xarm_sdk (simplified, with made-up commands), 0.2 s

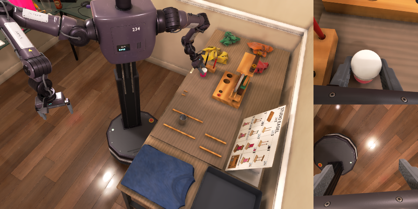R 320 -401 1158, 0 0 -100, 0 -100 0, 110. L -51 604 835, 50 50 -71, 71 -71 0, 43. Base. Camera 999 -154 2000, -57 21 -80, 30 95 3
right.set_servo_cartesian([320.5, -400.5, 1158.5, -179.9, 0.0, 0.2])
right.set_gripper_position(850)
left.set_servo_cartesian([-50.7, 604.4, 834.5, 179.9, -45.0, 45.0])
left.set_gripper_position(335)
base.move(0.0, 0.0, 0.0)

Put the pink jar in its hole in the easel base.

left.set_servo_cartesian([-50.5, 603.9, 834.2, 179.9, -45.0, 45.1])
left.set_gripper_position(262)
base.move(0.0, 0.1, 0.0)
